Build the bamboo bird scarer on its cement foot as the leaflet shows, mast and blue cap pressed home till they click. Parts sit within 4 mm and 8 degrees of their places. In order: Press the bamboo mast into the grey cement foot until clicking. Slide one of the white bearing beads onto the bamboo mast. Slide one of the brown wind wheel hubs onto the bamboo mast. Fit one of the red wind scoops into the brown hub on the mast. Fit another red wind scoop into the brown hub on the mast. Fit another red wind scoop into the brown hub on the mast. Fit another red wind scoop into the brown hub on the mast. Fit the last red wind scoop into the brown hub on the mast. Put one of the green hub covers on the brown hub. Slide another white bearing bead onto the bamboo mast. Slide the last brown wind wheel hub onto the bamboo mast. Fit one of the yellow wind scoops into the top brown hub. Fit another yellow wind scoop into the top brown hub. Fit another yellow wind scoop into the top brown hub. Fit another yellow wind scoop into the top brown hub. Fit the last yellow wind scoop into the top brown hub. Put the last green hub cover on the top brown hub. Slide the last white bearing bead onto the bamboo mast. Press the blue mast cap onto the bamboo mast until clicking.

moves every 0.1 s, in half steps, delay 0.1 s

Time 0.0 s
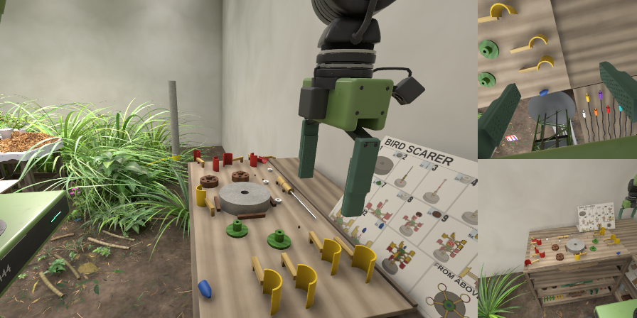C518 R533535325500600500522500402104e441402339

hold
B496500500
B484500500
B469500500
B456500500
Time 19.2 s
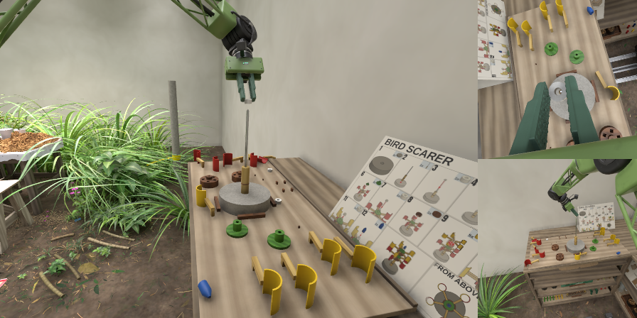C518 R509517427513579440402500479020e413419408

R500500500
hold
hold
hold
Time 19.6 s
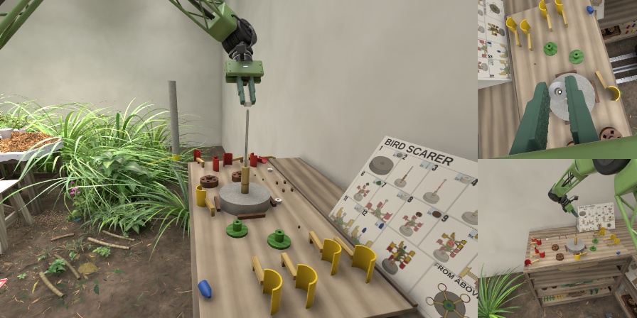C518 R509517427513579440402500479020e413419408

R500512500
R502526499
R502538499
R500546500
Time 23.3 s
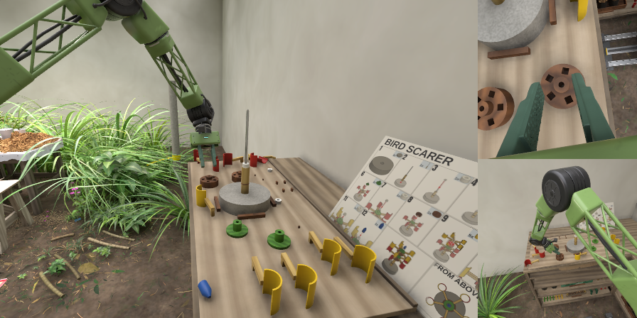C518 R475582466521579442406500466035e412444447

R500500500
hold
R502510496
R505528488
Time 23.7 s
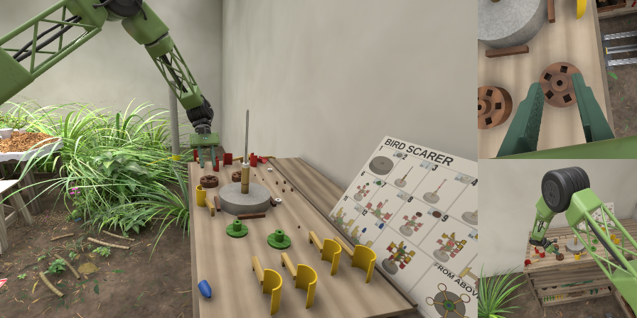C518 R475583465521579442406500466035e412444447

R505542485
R505544485500498500500
R503534489
hold
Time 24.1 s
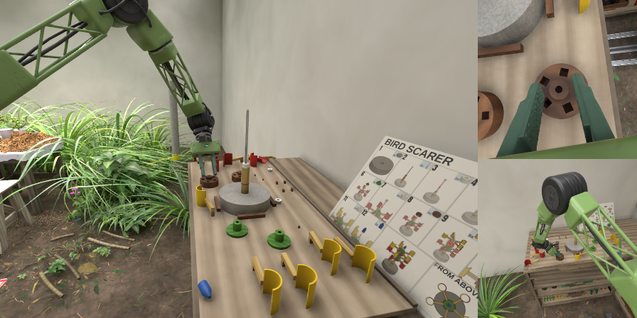C518 R476591462521579442406500465035e416448449

hold
R500500500500500500465
hold
R500500500
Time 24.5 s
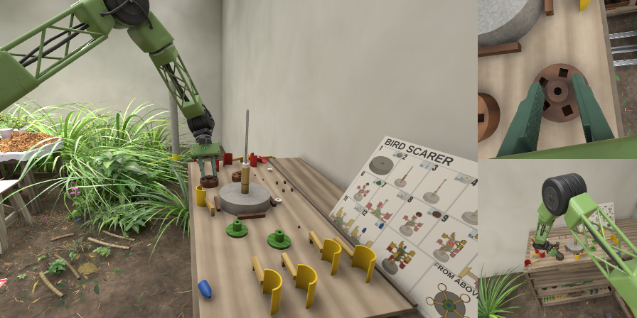C518 R476592462521579442406500465027e416449449

hold
hold
hold
hold
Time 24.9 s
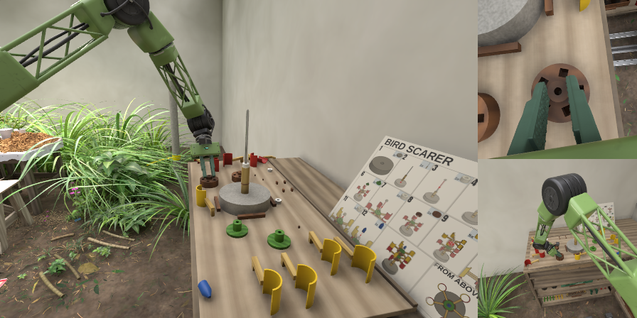C518 R476592462521579442406500465023e416449449

hold
R500476500
R502448499
R508414490502498499500
R518392483500496500500
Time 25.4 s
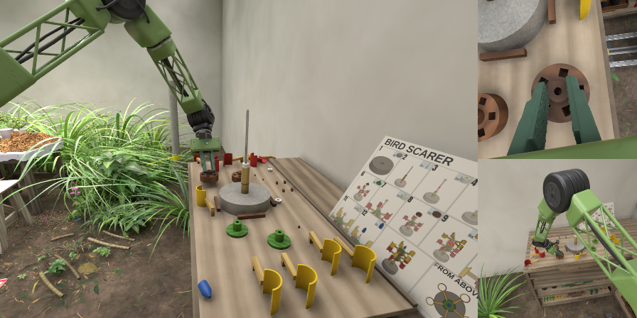C518 R477581462522579443406500465023e413442445

R523378475500496500500
R526376473500494500500
R528376469500494500500
R528376469500494500500
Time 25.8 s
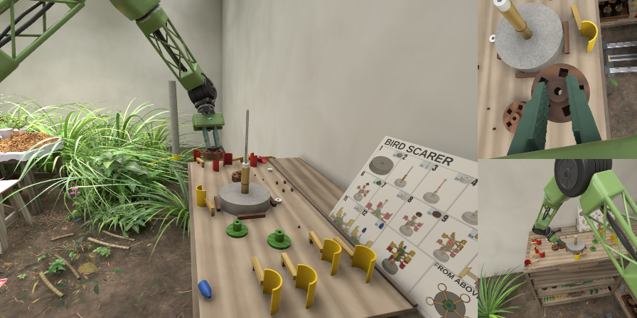C518 R482555456524579444408500461023e406427431

R532378467499492498500
R535378465497492499500
R538380462498492501500
R542386457500490500500
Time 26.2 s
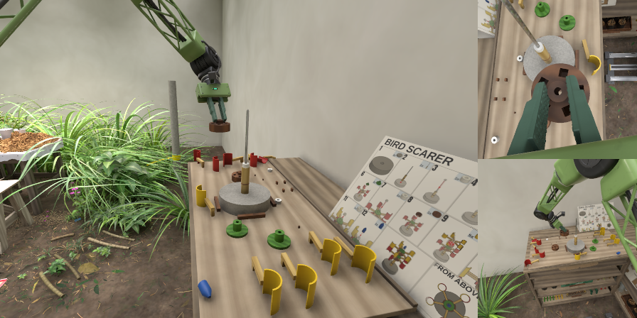C518 R490529449527579445410500456023e400416419

R550394447499488498500
R560408440499486498500
R573438430500484500500
R576470423499482498500
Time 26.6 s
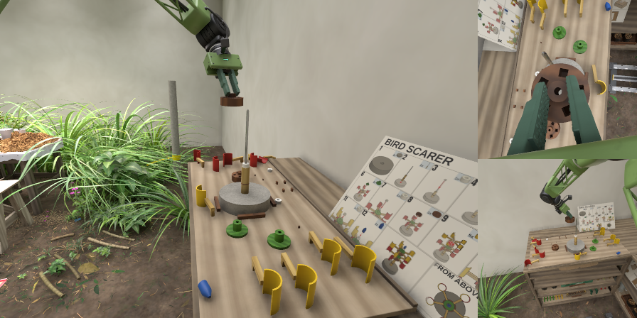C518 R502510436532579449415500447023e398409406

R557502443499486498500
R530520468499492498500
R513520490
hold
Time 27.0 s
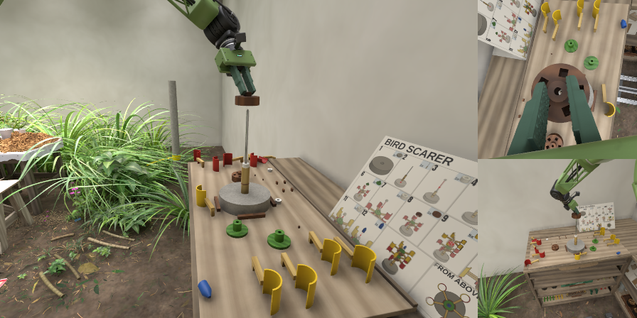C518 R511511427537579450419500441023e402409402

hold
hold
R499512498
R499528498498498501500
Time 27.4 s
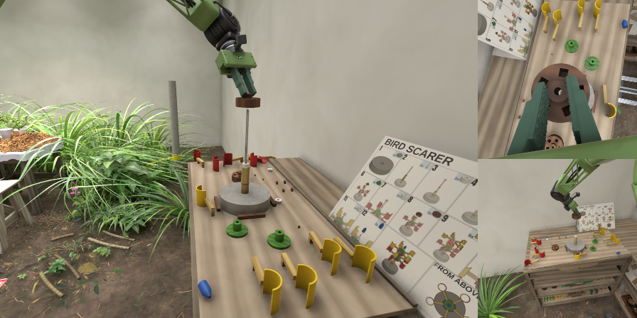C518 R511512427537579450419500441023e402410402

R500546500
R501558502500500500500
R500576500
R500590500
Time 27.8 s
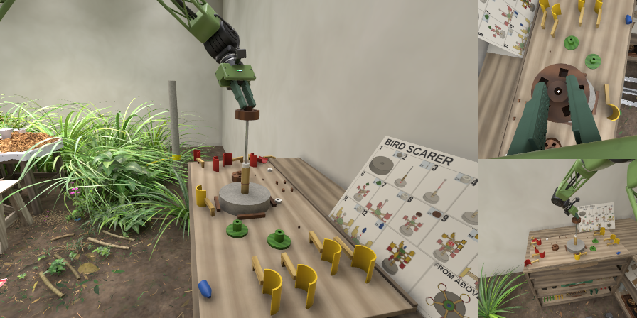C518 R511525427537579450419500441023e406413405

R500596500
R500594500
R500592500
R500588500
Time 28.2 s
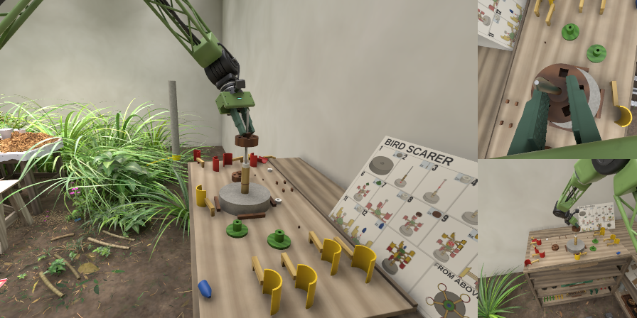C518 R511545427537579450419500441023e414421410

R500570500
R500546500
R498520501
hold
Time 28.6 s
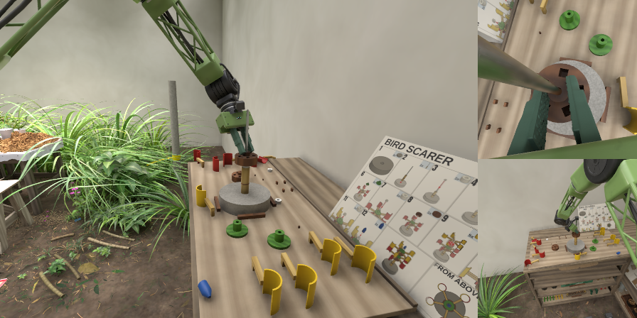C518 R511556427537579450420500441023e419426413

hold
hold
R500500500
R500500500500500500512
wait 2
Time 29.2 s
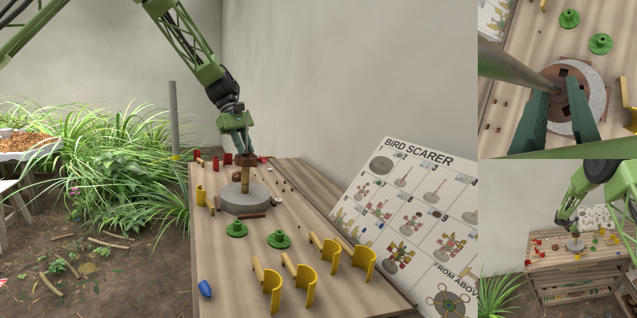C518 R511556427537579450420500441028e419426413

hold
R498498501
R492484510
R484472523501500502500
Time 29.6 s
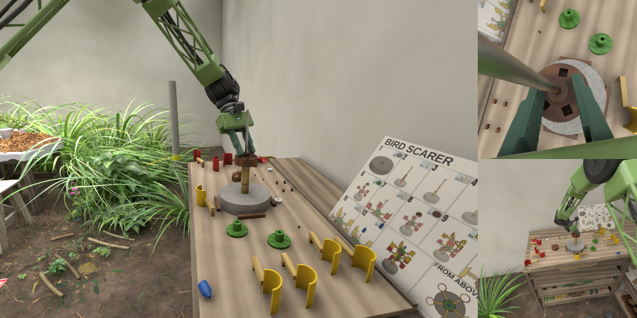C518 R510555428537579450420500441035e418425413

R466472552505500504500
R452486581510502506500
R442504599515502510500
R439522605519502512500
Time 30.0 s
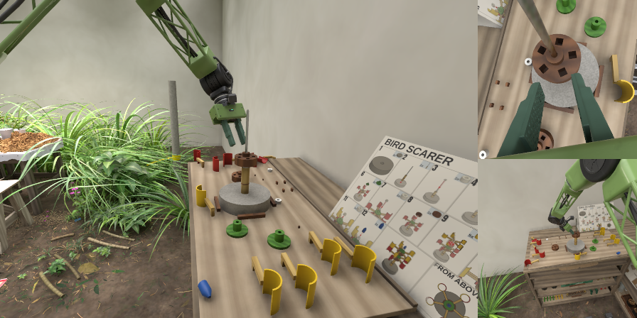C518 R501552444533583455419500441035e411423418

R437532606519502512500
R438538608519502512500
R440540607520502514500
R439542605521502513500
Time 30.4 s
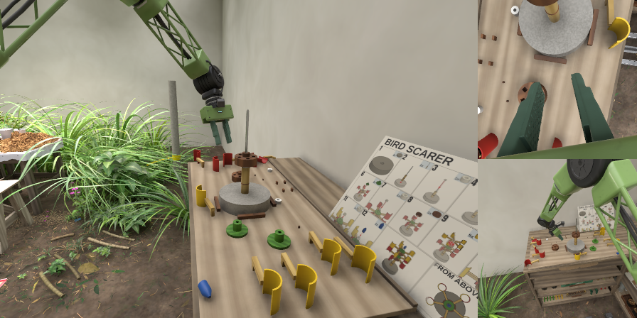C518 R487559466524591467418501443035e408426428

R439544605521502513500
R439544605520502514491
R441546606520502514500
R440544604521502516500
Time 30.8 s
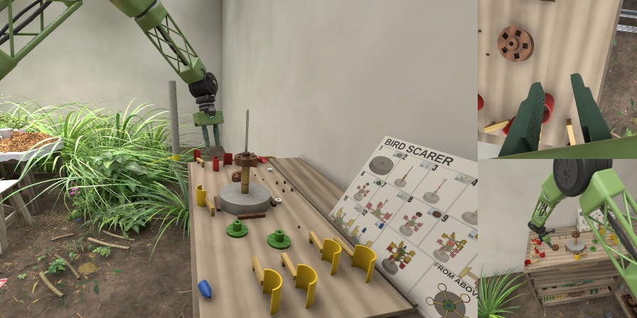C518 R474569489515597480417501444026e405431438

R440544604522504515500
R442548603521504513500
R445550600519502512500
R450546589516502512500
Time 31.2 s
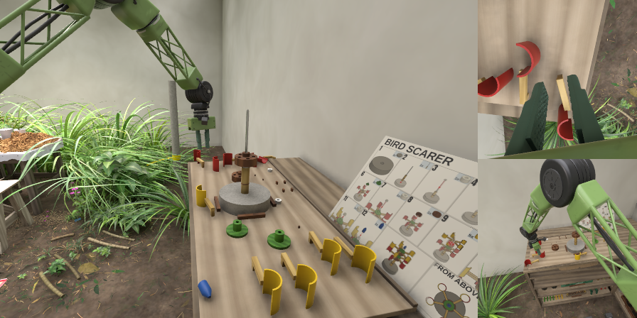C518 R462578511505600494416501446026e404438448

R465540562512502509500
R481532534508500507500
R494520513
hold
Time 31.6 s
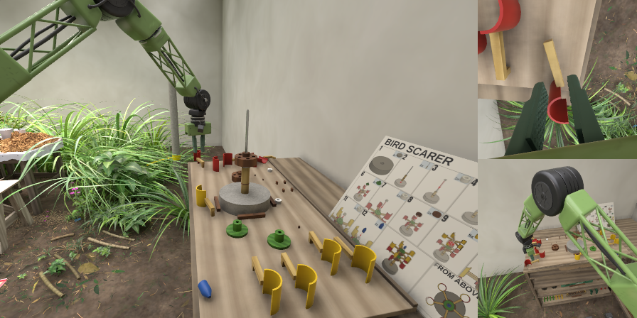C518 R457585520500600500415500447026e404443453

hold
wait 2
R500500500
R500508500
R500522500
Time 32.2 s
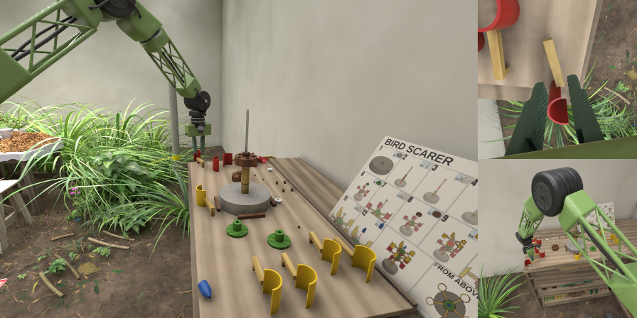C518 R457585520500600500416500446026e404444454

R500538500
R499546498500502500500
R499544498
R500536500
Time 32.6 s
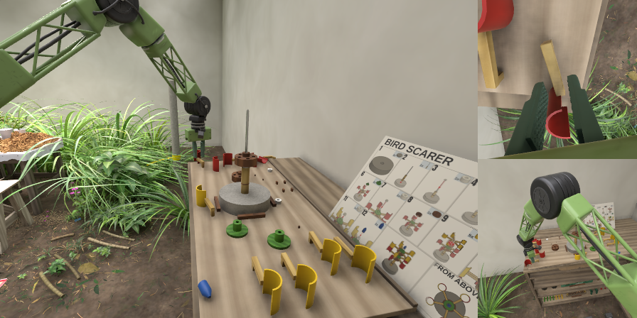C518 R457593520500600500415500447026e406448456

R500522500
R500512500
hold
hold
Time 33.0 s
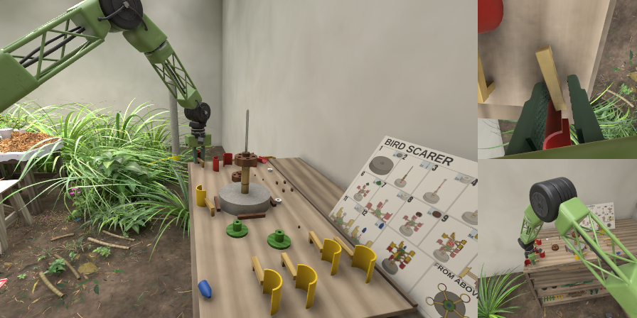C518 R457597520500600500415500447026e407450458

R500498500500500500474
hold
R500500500
hold
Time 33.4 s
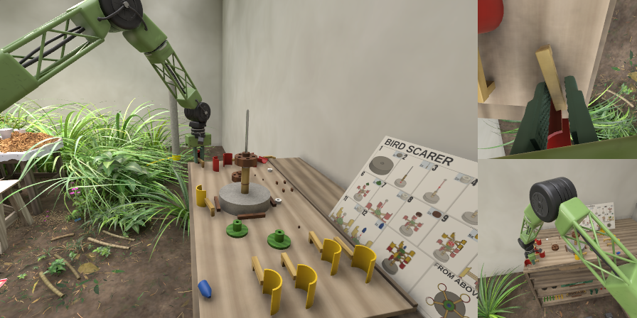C518 R457597520500600500415500447011e407450457

hold
hold
hold
hold
R502478499
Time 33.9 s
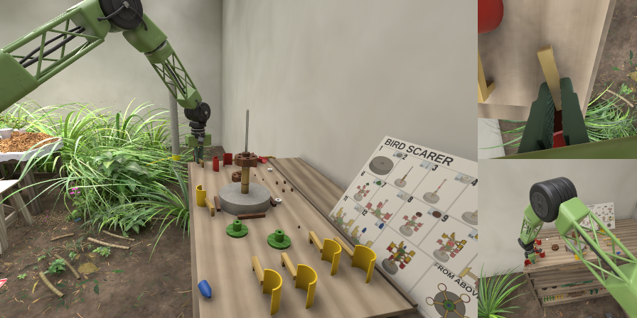C518 R457597520500600500415500447011e407450457

R505454493
R517434465500496500500
R533428434500492500500
R545430411500490500500
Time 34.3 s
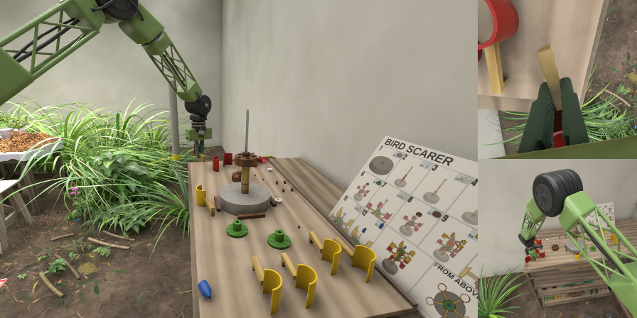C518 R460585513500600500417500445011e406441449

R548436405500490500500
R551444401498490501500
R552446395498490501500
R552448395500490500500
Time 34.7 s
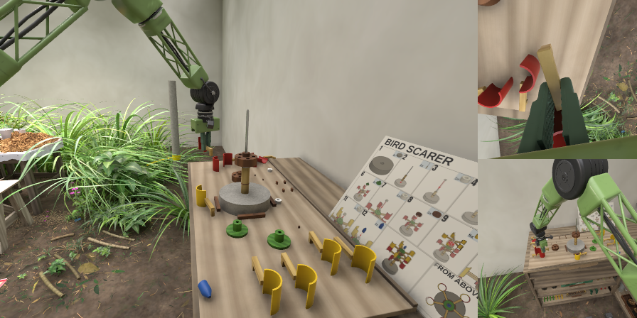C518 R471572491500600500421500439011e410430433

R552450395500490500500
R552452395498490501500
R555452396498488501500
R554454394499488498500
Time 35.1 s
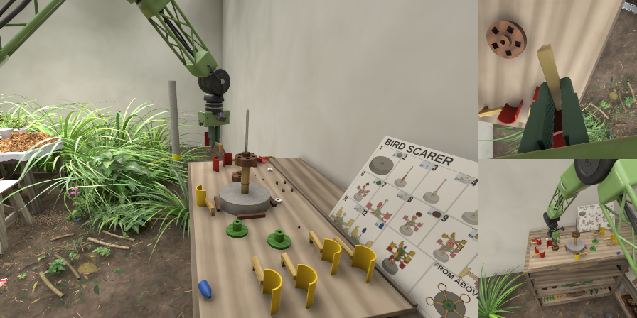C518 R482562469499600500426500432011e412423416

R554454394499490498500
R552460395500490500500
R550468404500490500500
R535486429
